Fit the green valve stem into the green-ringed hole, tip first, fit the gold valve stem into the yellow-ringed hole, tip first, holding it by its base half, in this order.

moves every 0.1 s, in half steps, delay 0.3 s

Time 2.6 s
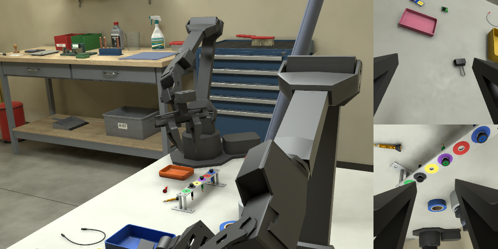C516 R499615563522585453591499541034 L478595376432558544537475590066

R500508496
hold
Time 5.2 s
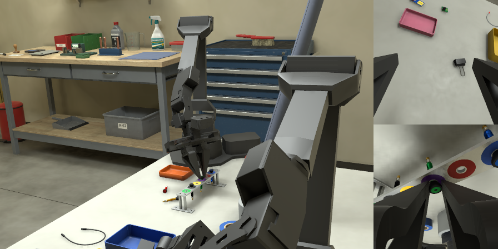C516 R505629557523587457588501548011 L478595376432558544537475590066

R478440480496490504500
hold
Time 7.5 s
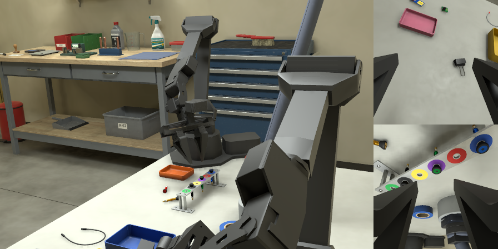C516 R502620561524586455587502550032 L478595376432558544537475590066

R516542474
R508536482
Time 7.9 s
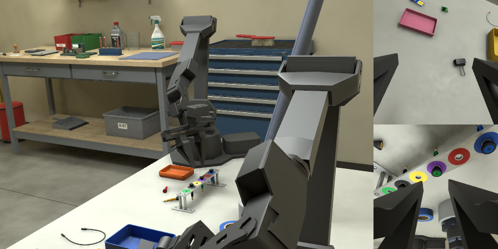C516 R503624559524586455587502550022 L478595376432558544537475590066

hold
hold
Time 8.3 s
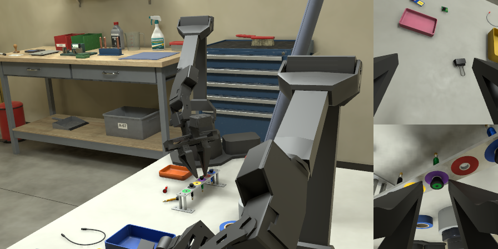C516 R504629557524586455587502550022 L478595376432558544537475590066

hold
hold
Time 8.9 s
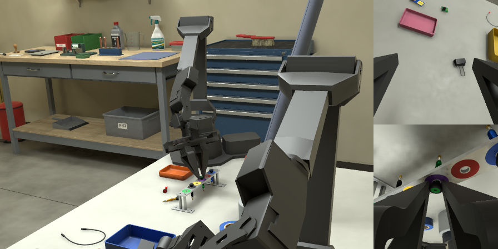C516 R504630557524586455587501549011 L478595376432558544537475590066

R498468492496502500500
R498440490494500502500
R498418488
R498410488
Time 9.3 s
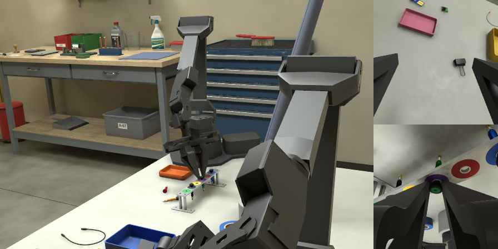C516 R504630557524586455587502550010 L478595376432558544537475590066

R494420484494492502500
R488432474496484502500
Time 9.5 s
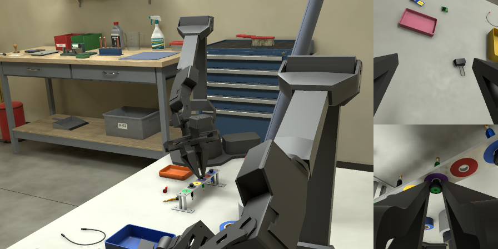C516 R504627557524586456588501548011 L478595376432558544537475590066

R474450450496464502500
R462468428496444502500
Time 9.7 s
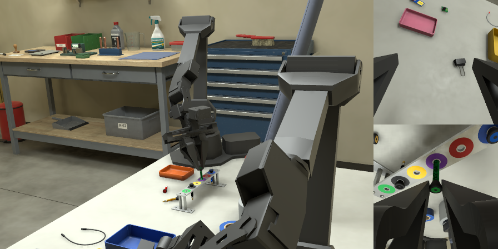C516 R504622556524586455587501549011 L478595376432558544537475590066

R453484418498432500500
R451490418500434500500
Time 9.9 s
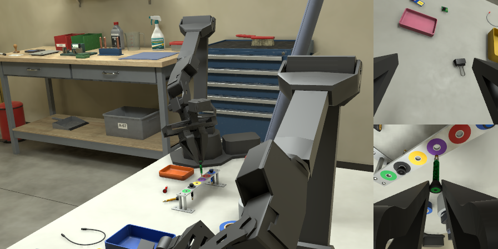C516 R504617555525586456586502552011 L478595376432558544537475590066

R460498432500450498500
R474506450498468498500
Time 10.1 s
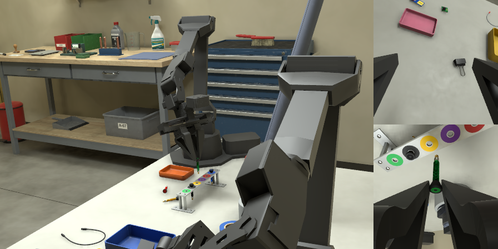C516 R501615551530586460577503564011 L478595376432558544537475590066

R486516472
R496522486498494500500
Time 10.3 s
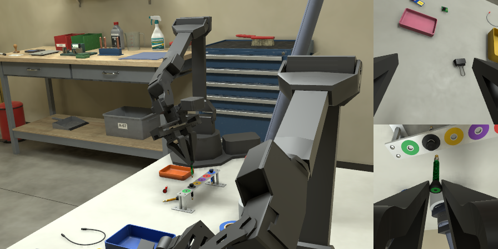C516 R497615545538587467562503578011 L478595376432558544537475590066

R498514492498500500500
hold
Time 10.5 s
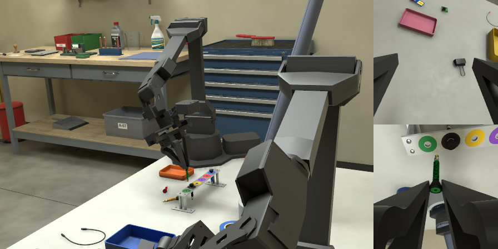C516 R495616541542587472552502585011 L478595376432558544537475590066

hold
hold
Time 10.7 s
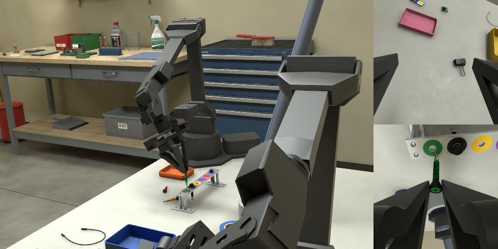C516 R494618540543586474550502587011 L478595376432558544537475590066

R500496498496500500500
R500496496492500502500
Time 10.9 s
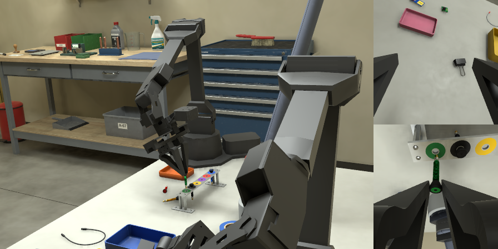C516 R494619539542587473550502586011 L478595376432558544537475590066

R500504496494502502500
R500510496
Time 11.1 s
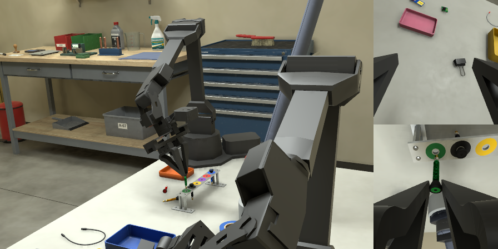C516 R494619539542586473550502586011 L478595376432558544537475590066

R500510498498502500500
R500512498
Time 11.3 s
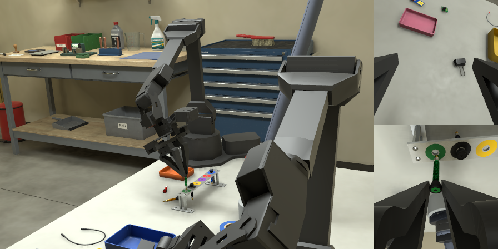C516 R494620539542586472550503586011 L478595376432558544537475590066

hold
R500504496
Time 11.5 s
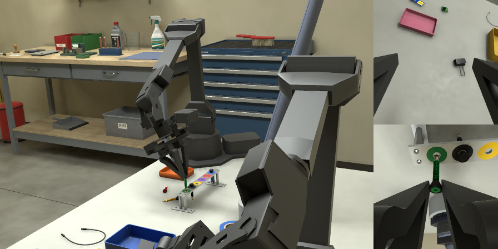C516 R494621539541586471551504586011 L478595376432558544537475590066

hold
hold
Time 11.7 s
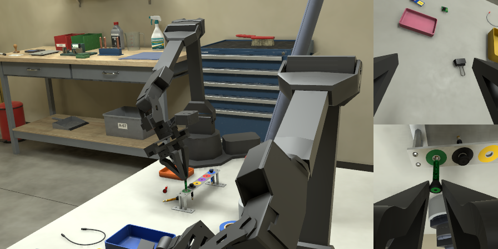C516 R494622539542586472550504586011 L478595376432558544537475590066

R498504498
R498512500
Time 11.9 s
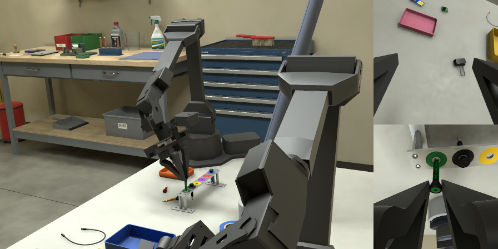C516 R494623539542586472550503586011 L478595376432558544537475590066

R498520500498502498500
R500526498498502498500
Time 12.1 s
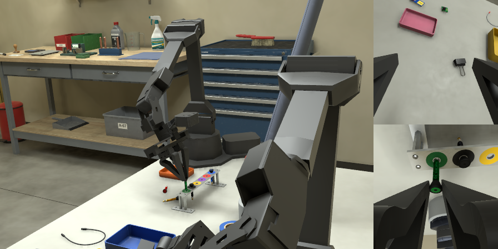C516 R494623539542586472551503586011 L478595376432558544537475590066

R500526498
R500524498
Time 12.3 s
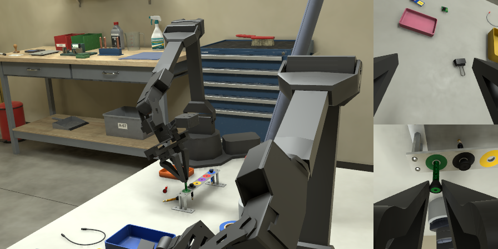C516 R494624539542586472550504586011 L478595376432558544537475590066

R500518498
R500514498
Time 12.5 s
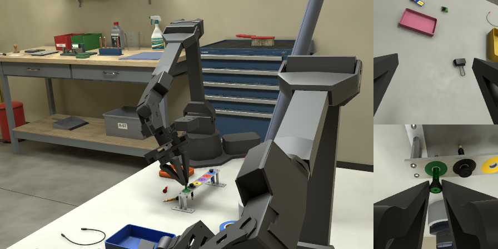C516 R494627540542586472550503586011 L478595376432558544537475590066

hold
hold
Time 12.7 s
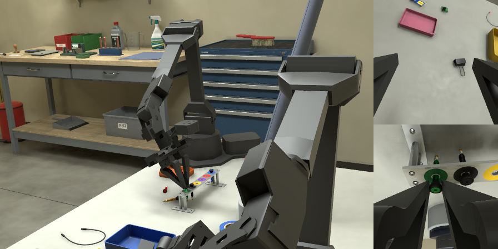C516 R494629540543586472550503586011 L478595376432558544537475590066

hold
R498496496498500500510
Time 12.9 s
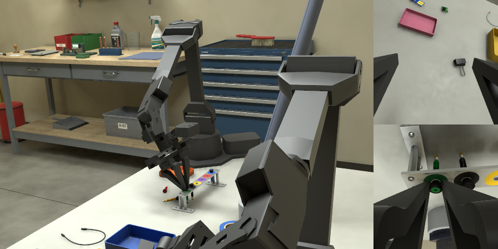C516 R494630540543586472551503586011 L478595376432558544537475590066

R498490494496500502508
R498490494
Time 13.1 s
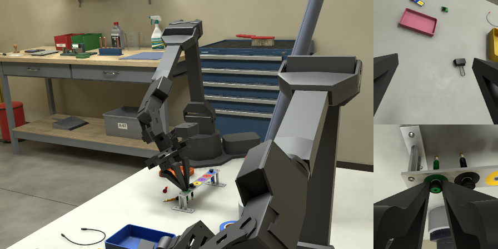C516 R494630540543586471551503586011 L478595376432558544537475590066

hold
hold
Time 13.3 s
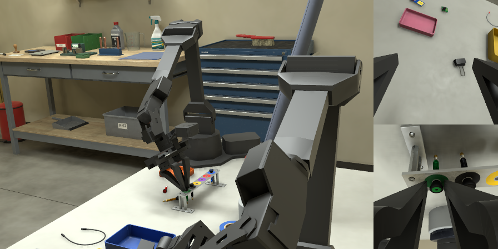C516 R494630539543586471551504586019 L478595376432558544537475590066

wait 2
R494466496496502502504
R490446498500512502506
R486444506514540498500
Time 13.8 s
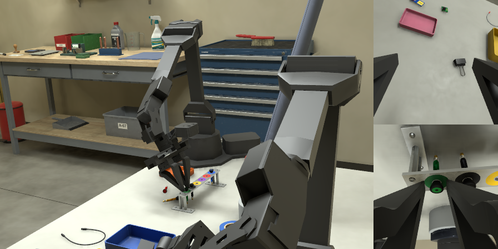C516 R494630539543586471551503586019 L478595376432558544537475590066

R484452510528570496500
R484468512536592494500
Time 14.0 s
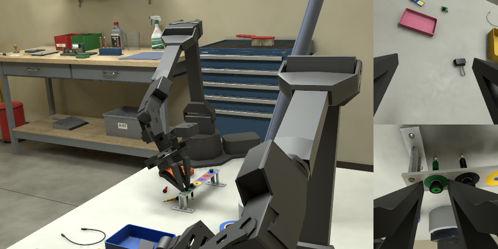C516 R494630540543586472552502585025 L478595376432558544537475590066

R486476512538600496500
R488482512536604496500
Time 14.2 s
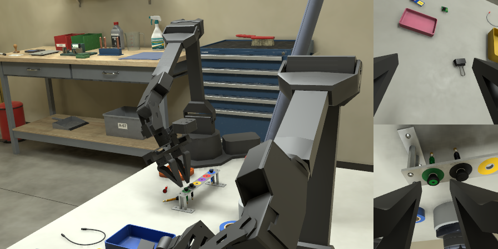C516 R493626541540587472563496578025 L478595376432558544537475590066

R488482512532606498503
R488482510526606498500
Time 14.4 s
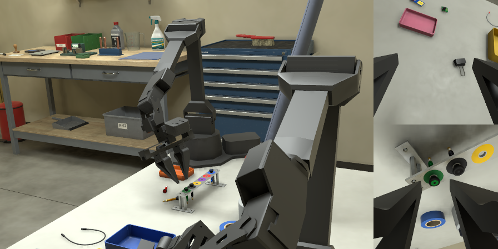C516 R492625542535590473582485555025 L478595376432558544537475590066

R488482510522606498500
R488482508518608498500
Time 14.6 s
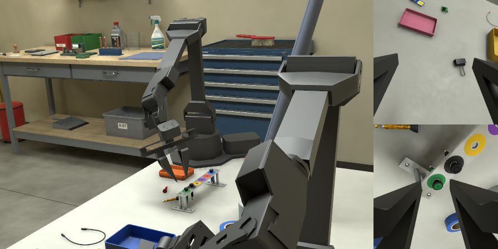C516 R491625543528593475594478524025 L478595376432558544537475590066

R488482510514608498500
R488482510508610500500
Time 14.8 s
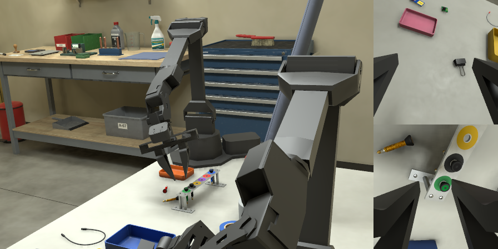C516 R490625545522595476597476491028 L478595376432558544537475590066

R486482510504610500504
R486486512500610500500
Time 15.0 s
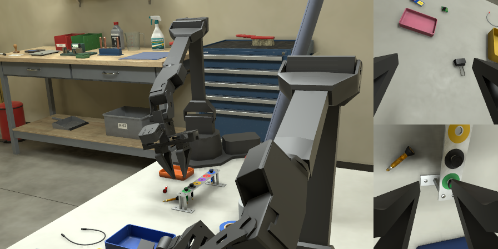C516 R489625546515596477588476458028 L478595376432558544537475590066

R484490512496604500500
R484512514496578500500
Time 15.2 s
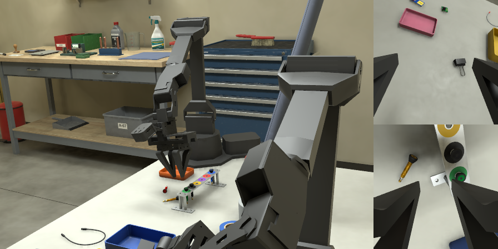C516 R488624547508597477568478430029 L478595376432558544537475590066

R486532512498548502500
R490538508498520502500
